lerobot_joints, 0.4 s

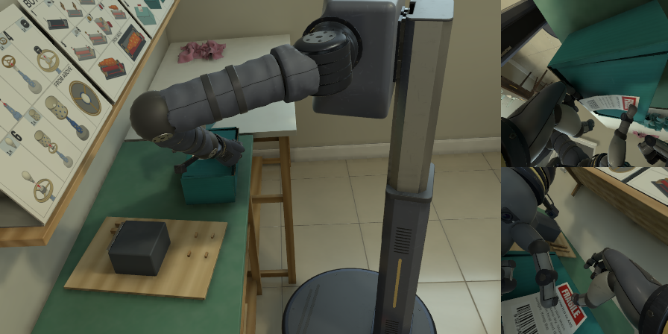R joints 27 23 -47 96 -128 38 161, 526 33 128, 22 36 -91, 48 77 42, 39, tips 16 10 125, 15 84 126, 6 44 74, -10 41 66, -21 39 59. L joints 84 35 -133 109 28 5 -101, 417 -4 132, 43 -89 -14, 55 14 82, 21, tips 15 -24 124, 14 -76 124, 6 -43 74, -10 -40 66, -22 -39 59. Torso joints 826. Base. Camera -121 1063 881, 32 -75 -58, -94 -33 -9
{"right_j1.pos": 26.9, "right_j2.pos": 22.7, "right_j3.pos": -47.4, "right_j4.pos": 95.6, "right_j5.pos": -127.9, "right_j6.pos": 37.5, "right_j7.pos": 160.7, "right_grip.pos": 41, "right_thumb_x.pos": 16.1, "right_thumb_y.pos": 10.2, "right_thumb_z.pos": 124.6, "right_index_x.pos": 15.2, "right_index_y.pos": 84.3, "right_index_z.pos": 125.5, "right_middle_x.pos": 6.3, "right_middle_y.pos": 43.9, "right_middle_z.pos": 74.2, "right_ring_x.pos": -9.8, "right_ring_y.pos": 40.6, "right_ring_z.pos": 66.4, "right_little_x.pos": -21.1, "right_little_y.pos": 39.5, "right_little_z.pos": 59.4, "left_j1.pos": 83.9, "left_j2.pos": 35.3, "left_j3.pos": -133.3, "left_j4.pos": 109.1, "left_j5.pos": 27.9, "left_j6.pos": 5.1, "left_j7.pos": -101.4, "left_grip.pos": 21, "left_thumb_x.pos": 14.9, "left_thumb_y.pos": -24.1, "left_thumb_z.pos": 124.5, "left_index_x.pos": 14.1, "left_index_y.pos": -76.2, "left_index_z.pos": 124.3, "left_middle_x.pos": 6.2, "left_middle_y.pos": -43.3, "left_middle_z.pos": 74.0, "left_ring_x.pos": -10.2, "left_ring_y.pos": -40.3, "left_ring_z.pos": 65.6, "left_little_x.pos": -21.7, "left_little_y.pos": -38.9, "left_little_z.pos": 59.2, "t1.pos": 825.5, "forward.pos": 0.0, "left.pos": 0.0, "turn_left.pos": 0.0}

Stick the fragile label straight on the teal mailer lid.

{"right_j1.pos": 21.7, "right_j2.pos": 22.2, "right_j3.pos": -43.3, "right_j4.pos": 99.1, "right_j5.pos": -129.7, "right_j6.pos": 39.7, "right_j7.pos": 158.4, "right_grip.pos": 45, "right_thumb_x.pos": 12.7, "right_thumb_y.pos": 6.5, "right_thumb_z.pos": 124.6, "right_index_x.pos": 15.2, "right_index_y.pos": 84.5, "right_index_z.pos": 125.6, "right_middle_x.pos": 6.3, "right_middle_y.pos": 43.9, "right_middle_z.pos": 73.8, "right_ring_x.pos": -9.8, "right_ring_y.pos": 40.6, "right_ring_z.pos": 66.5, "right_little_x.pos": -20.9, "right_little_y.pos": 39.5, "right_little_z.pos": 59.4, "left_j1.pos": 79.0, "left_j2.pos": 39.6, "left_j3.pos": -129.2, "left_j4.pos": 114.0, "left_j5.pos": 26.8, "left_j6.pos": 1.0, "left_j7.pos": -103.0, "left_grip.pos": 38, "left_thumb_x.pos": 14.9, "left_thumb_y.pos": -12.1, "left_thumb_z.pos": 124.5, "left_index_x.pos": 14.3, "left_index_y.pos": -91.8, "left_index_z.pos": 124.3, "left_middle_x.pos": 6.1, "left_middle_y.pos": -43.4, "left_middle_z.pos": 73.9, "left_ring_x.pos": -10.2, "left_ring_y.pos": -40.2, "left_ring_z.pos": 65.6, "left_little_x.pos": -21.4, "left_little_y.pos": -39.0, "left_little_z.pos": 59.2, "t1.pos": 824.3, "forward.pos": -0.1, "left.pos": 0.0, "turn_left.pos": 0.0}
